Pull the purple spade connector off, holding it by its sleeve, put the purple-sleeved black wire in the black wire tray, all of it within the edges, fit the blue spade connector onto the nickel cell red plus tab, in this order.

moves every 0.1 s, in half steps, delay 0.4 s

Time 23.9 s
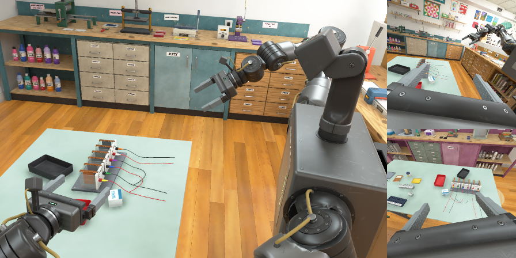C527 R511619535417555489475482595110e626568565 L444627415528507596596502472110e481636319

hold
B501500497
B505500490
B510500478
R499502503 B515500467
L497502506 B520499456
B524499447
R500500504 B528498440
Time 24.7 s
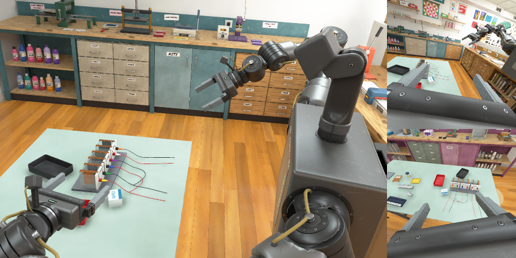C527 R512619536417555490477482596110e627568564 L443626417529507595595502470110e479636321

L499500503 B531498434
B534498426
L500500503 B536497422
B538497418
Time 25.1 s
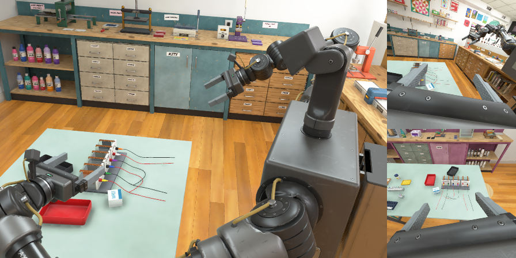C527 R520619549416555501490482598110e637568562 L436627441542507591591502458110e461636338

B539497417
R503502503 B538497420
B538497419
B536497422
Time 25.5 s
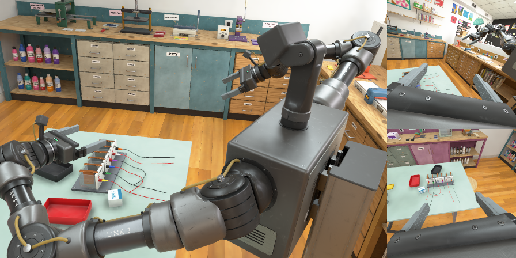C527 R538619567419555520511482598110e654569555 L431627480561507579579502439110e435636372

B534497427
R500500500 B531498434
B528498441
B524498449
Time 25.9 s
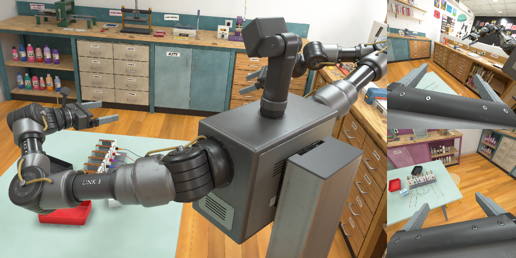C527 R560619583425555538534482592110e670569543 L436627524578507563563502422110e413636418

B520499457
B515499469
R499498498 L499498496 B510499478
R497498497 L497500495 B505499488
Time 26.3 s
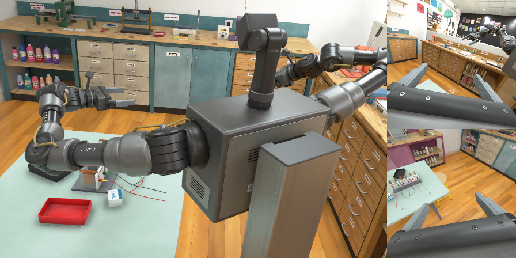C527 R580619591434555552551482584110e681569530 L447627557588507547547502412110e405636459

R497498497
L497498495
hold
hold
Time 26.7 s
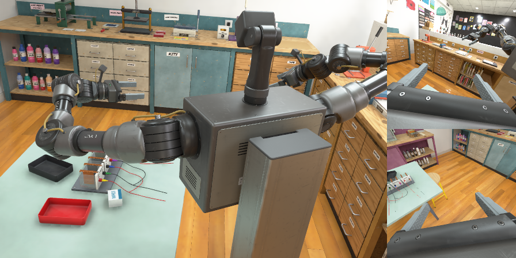C527 R589619594439555557558482580110e685569523 L454627570592507539539502408110e403636480

hold
hold
hold
L500500498
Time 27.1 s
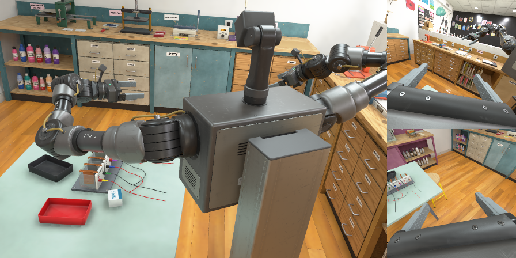C527 R589619593439555557558482579110e685568523 L454627570592507539539502408110e403636481

hold
hold
L497502505496496501500 B500500500
L493506513491490502493
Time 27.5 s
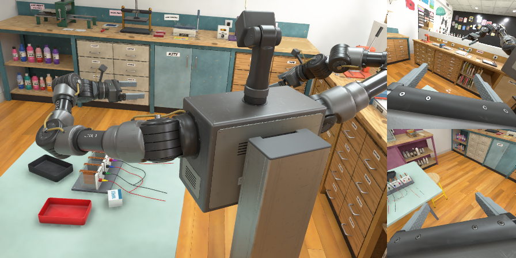C527 R589619594439555557558482579110e685568523 L454627570592507539539502408110e403636481

L487510520485484505500
L484514525482478506487
L481516531478474507500
L480516533476472507494
L480514533476472505500
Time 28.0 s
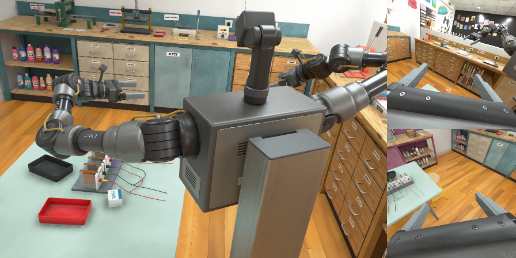C527 R589619594439555557558482579110e685568523 L453627571591509542542500409110e403636481

L481512531477470503495
L481512529475470503500
L484510527475470503494
L486510526475470503500
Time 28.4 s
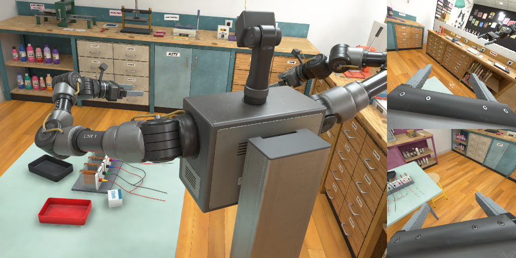C527 R589619594439555557558482579110e685568523 L450630577582520554557489418091e403636480

L488508524477470501495
L489508522477468501500
L489508520477468501495
L490510518477468501500
